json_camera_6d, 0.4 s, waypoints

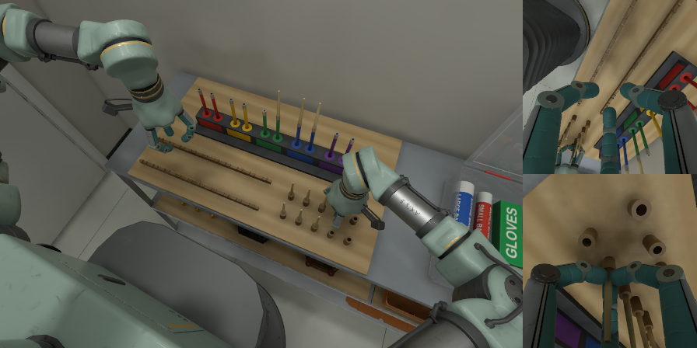R 205 101 753, 4 46 89, -99 11 -1, 4, tips 0 -11 131, 8 5 131, -8 5 131. L -202 -83 655, 4 46 88, -58 -71 40, 30, tips 0 23 146, 20 -12 147, -20 -12 147. Base. Camera 1565, -4 -46 -89
{"right": {"position": [0.205, 0.101, 0.753], "rotation": [0.100, 0.879, -0.465, -0.994, 0.106, -0.014], "gripper": 0.004, "thumb": [0.000, -0.011, 0.131], "index": [0.008, 0.005, 0.131], "middle": [-0.008, 0.005, 0.131]}, "left": {"position": [-0.202, -0.083, 0.655], "rotation": [-0.813, 0.530, -0.243, -0.582, -0.710, 0.398], "gripper": 0.030, "thumb": [0.000, 0.023, 0.146], "index": [0.020, -0.012, 0.147], "middle": [-0.020, -0.012, 0.147]}, "base": [0.000, 0.000, 0.000]}

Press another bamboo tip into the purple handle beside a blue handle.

{"right": {"position": [0.205, 0.092, 0.735], "rotation": [0.100, 0.880, -0.465, -0.994, 0.106, -0.014], "gripper": 0.000, "thumb": [0.000, -0.007, 0.129], "index": [0.003, 0.002, 0.127], "middle": [-0.003, 0.001, 0.127]}, "left": {"position": [-0.202, -0.083, 0.655], "rotation": [-0.813, 0.530, -0.243, -0.582, -0.710, 0.398], "gripper": 0.030, "thumb": [0.000, 0.023, 0.146], "index": [0.020, -0.012, 0.147], "middle": [-0.020, -0.011, 0.147]}, "base": [0.000, 0.000, 0.000]}
